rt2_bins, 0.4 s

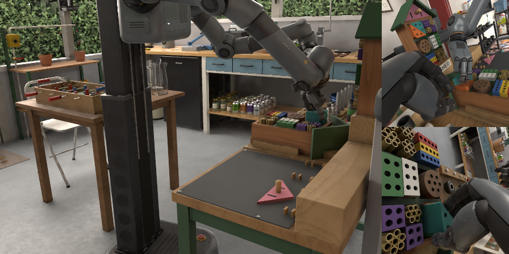R 628 -9 118, 34 19 -92, -51 86 -2, 31, tips 17 21 124, 25 68 125, 6 69 125, -13 41 62. L 569 204 211, -7 -53 -85, -52 74 -42, 10, tips 17 -34 123, 25 -60 124, 6 -60 125, -14 -60 121. Base. Camera 702 -1224 441, -38 88 -29, 92 39 -3

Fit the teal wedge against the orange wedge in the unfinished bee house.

0 128 128 128 128 128 128 177 127 124 129 128 130 128 128 129 128 128 128 128 128 128 128 128 128 128 230 128 128 128 128 128 128 128 128 128 128 128 128 128 128 128
